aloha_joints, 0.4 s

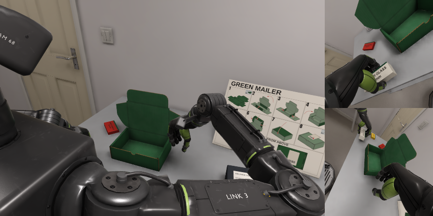R joints 71 53 -66 108 93 -66 -18, 454 -146 983, -1 0 -100, 37 93 -1, 30, tips 15 24 125, 21 69 126, 4 69 125, -13 70 122, -28 72 110. L joints 44 70 -67 136 32 -74 72, 376 252 871, -5 2 -100, -100 -5 4, 35, tips 16 -20 124, 21 -70 125, 4 -69 125, -13 -69 122, -27 -68 109. Torso joints 426. Base. Camera -121 -380 1488, 77 40 -50, 45 -89 -1
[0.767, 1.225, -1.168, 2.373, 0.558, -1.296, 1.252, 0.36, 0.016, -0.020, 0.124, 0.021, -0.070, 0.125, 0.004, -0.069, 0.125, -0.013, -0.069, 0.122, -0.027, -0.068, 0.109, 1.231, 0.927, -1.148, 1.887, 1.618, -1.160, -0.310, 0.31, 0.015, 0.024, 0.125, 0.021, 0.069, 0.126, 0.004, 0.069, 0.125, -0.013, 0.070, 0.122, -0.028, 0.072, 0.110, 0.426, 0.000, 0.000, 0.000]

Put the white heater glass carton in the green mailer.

[0.954, 1.249, -1.073, 2.319, 0.961, -1.261, 0.873, 0.21, 0.015, -0.035, 0.121, 0.021, -0.063, 0.123, 0.004, -0.064, 0.124, -0.013, -0.068, 0.122, -0.027, -0.067, 0.109, 1.231, 0.927, -1.148, 1.887, 1.617, -1.160, -0.311, 0.31, 0.015, 0.024, 0.125, 0.021, 0.069, 0.126, 0.004, 0.069, 0.125, -0.013, 0.070, 0.122, -0.027, 0.072, 0.110, 0.426, 0.000, 0.000, 0.000]
